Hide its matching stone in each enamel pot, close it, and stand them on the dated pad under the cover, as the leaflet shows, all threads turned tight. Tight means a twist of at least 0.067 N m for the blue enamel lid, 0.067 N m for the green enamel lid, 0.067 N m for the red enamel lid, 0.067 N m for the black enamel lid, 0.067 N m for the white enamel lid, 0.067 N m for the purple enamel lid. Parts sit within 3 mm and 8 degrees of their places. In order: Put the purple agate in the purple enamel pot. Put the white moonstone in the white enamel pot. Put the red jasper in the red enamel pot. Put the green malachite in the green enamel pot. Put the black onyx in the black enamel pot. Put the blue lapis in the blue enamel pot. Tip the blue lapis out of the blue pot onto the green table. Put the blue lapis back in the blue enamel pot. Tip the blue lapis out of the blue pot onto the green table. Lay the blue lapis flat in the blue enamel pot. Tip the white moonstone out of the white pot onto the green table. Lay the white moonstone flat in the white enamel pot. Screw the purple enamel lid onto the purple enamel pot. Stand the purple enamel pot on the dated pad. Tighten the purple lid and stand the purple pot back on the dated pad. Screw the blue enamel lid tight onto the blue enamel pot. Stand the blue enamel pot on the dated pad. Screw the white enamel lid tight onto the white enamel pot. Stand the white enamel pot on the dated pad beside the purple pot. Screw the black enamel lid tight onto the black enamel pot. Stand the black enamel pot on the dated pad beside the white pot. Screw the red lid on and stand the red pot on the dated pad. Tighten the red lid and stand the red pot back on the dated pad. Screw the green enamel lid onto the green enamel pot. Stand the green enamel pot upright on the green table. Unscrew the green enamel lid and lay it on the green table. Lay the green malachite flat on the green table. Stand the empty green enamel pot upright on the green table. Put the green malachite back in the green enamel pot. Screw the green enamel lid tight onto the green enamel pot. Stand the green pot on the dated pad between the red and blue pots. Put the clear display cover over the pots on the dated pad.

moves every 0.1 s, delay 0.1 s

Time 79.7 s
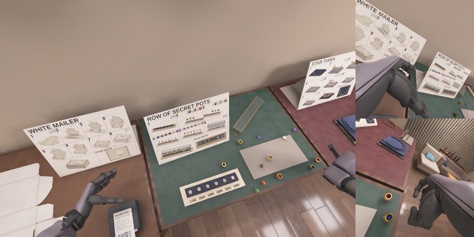C560 R686697294500600500600500504012t515527608i523565609m505543574r489540566l473538560e641602228 L444659272583543534547477415096t515512623i526395624m505394625r484394622l460398603e432642154 E483560

hold
hold
hold
R501495500
R500490500
R501486500
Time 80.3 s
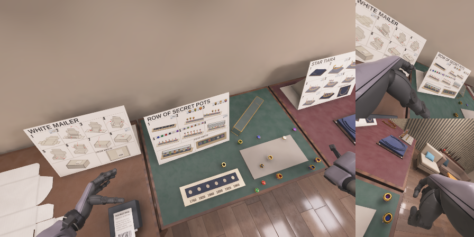C560 R685699293500600500600500504012t515527608i523565609m505543574r489540566l473538560e641603227 L444661271583543535547477415096t515512623i526395624m505394625r484394622l460398603e432644152 E483560

R500488500
R499493500
hold
hold
hold
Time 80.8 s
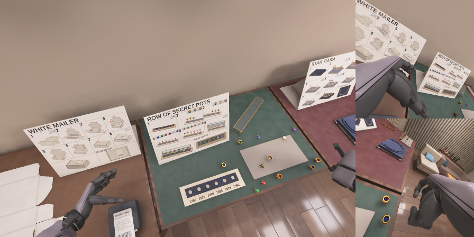C560 R685695293500600500600500504012t515527608i523565609m505543574r489540566l473538560e645591232 L444661271583543534547477415096t515512623i526395624m505394625r484394622l460398603e432644152 E483560

B500499500
B499495500
B497487500
B494477500
B491468500
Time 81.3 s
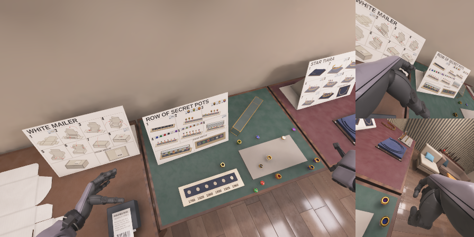C560 R690696294500600500600500504012t515527608i523565609m505543574r489540566l473538560e648592233 L448662272583543534547477415096t515512623i526395624m505394625r484394622l460398603e435645154 E483560

B489459500
B488451500
B487445500
B485439500
B483435500
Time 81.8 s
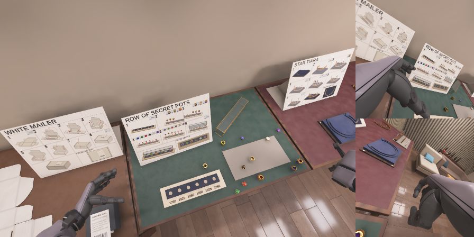C561 R689698295500600500600500505012t515527608i523565609m505543574r489540566l473538560e646594233 L447664272583543535547477415096t515512623i526395624m505394625r484394622l460398603e433647153 E483560

B482431500
B482430500
B482429500
B482429500
R501499500 B483431500
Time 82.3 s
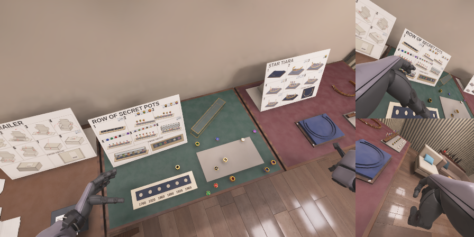C559 R689693297500600500600500504012t515527608i523565609m505543574r489540566l473538560e645590235 L448660275583543534547477415096t515512623i526395624m505394625r484394622l460398603e432643156 E483560

B484435500
B486442500
B487448500
B488454500
B490463500
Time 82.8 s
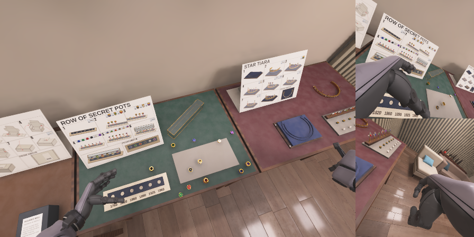C559 R692692296500600500600500506012t515527608i523565609m505543574r489540566l473538560e649588235 L450659271583543536548477415096t515512623i526395624m505394625r484394622l460398603e437642152 E483560

B493471500
B495480500
B497489500
hold
hold
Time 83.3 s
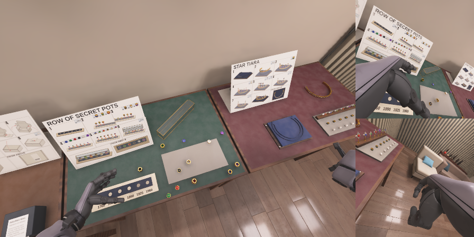C560 R685691294500600500600500505012t515527608i523565609m505543574r489540566l473538560e645588233 L444658270583543535548477415096t515512623i526395624m505394625r484394622l460398603e432641151 E483560

hold
hold
hold
hold
R499501499499499501500i500501500
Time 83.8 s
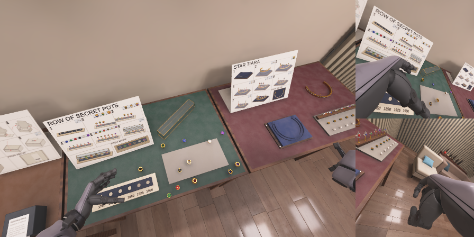C560 R685691294500600500600500505012t515527608i523565609m505543574r489540566l473538560e645588233 L443658270583543535548477415096t515512623i526395624m505394625r484394622l460398603e432641151 E483560

R493505495495494503500t500497500i500504500
R486509490491489506500t500495500i500506500
R480512486489485508500
R478512485488483510500i500502500
R477511485487481510500
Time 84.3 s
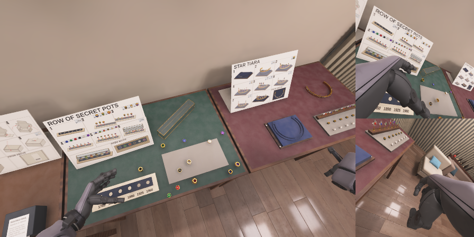C560 R678695289493599487597510521019t515523608i523571610m505543574r489540566l473538560e645586233 L443658270583543535548477415096t515512623i526395624m505394625r484394622l460398603e432641151 E483560

R475511485488480511500
R473511484488478512500
R472511484489476513500
R471511485490475513500
R469510485491473513500
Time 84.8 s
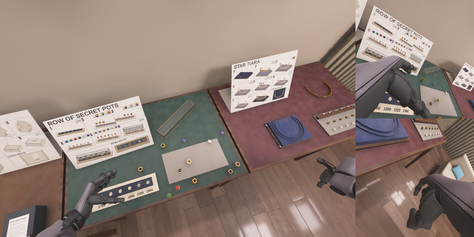C560 R665701280483591462578536551019t515522608i523571610m505543574r489540566l473538560e646581236 L443658270583543535548477415096t515512623i526395624m505394625r484394622l460398603e432641151 E483560

R468509486493472513500
R468509486494471514500
R467509486496470515500
R466508488498469514500
R467507490500468514500
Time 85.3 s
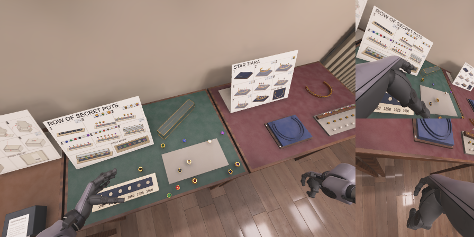C560 R648705272487582444533556576019t515522608i523571610m505543574r489540566l473538560e646584233 L443658270583543535548477415096t515512623i526395624m505394625r484394622l460398603e432641151 E483560

R466507491502468514500
R465508492505467514500
R466507494507467513500
R465507496509467513500
R465507499511467512500
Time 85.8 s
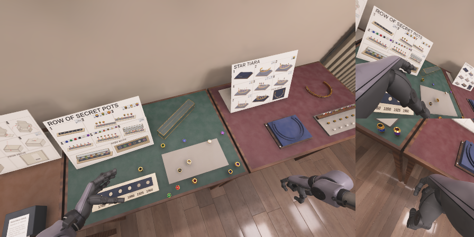C560 R631709268501585447473551581019t515522608i523571610m505543574r489540566l473538560e645589227 L443658270583543535548477415096t515512623i526395624m505394625r484394622l460398603e432641151 E483560

R464507500513468511500
R465507502515469510500
R464506504517469510500
R465505506518470509500
R465504508520471508500
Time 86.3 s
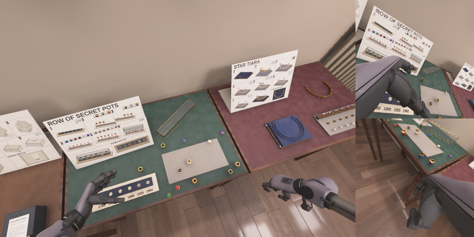C560 R613713269507596473424523561019t515522608i523571610m505543574r489540566l473538560e642598219 L443658270583543535548477415096t515512623i526395624m505394625r484394622l460398603e432641151 E483560

R466504509521473507500
R466503510522475506500
R467502511523477505500
R466500512524478504500
R467499513524479503500
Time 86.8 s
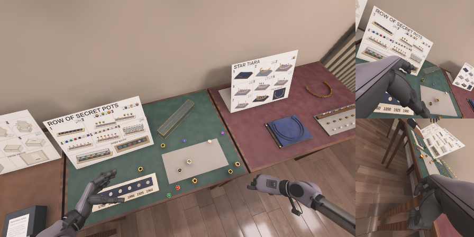C560 R595714276500599514403497524019t515522608i523571610m505543574r489540566l473538560e637608213 L443658270583543535548477415096t515512623i526395624m505394625r484394622l460398603e432641151 E483560

R469497513524481502500
R470496514524482502500
R473495513524485501500
R474494514524486501500
R475493512522488500500
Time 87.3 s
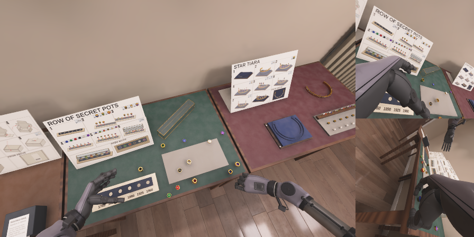C560 R579712284487585552401491490019t515522608i523571610m505543574r489540566l473538560e631617209 L443658270583543535548477415096t515512623i526395624m505394625r484394622l460398603e432641151 E483560

R476492513521489499500
R478492511520490499500
R482492510518492499500
R489495506512495499500
hold
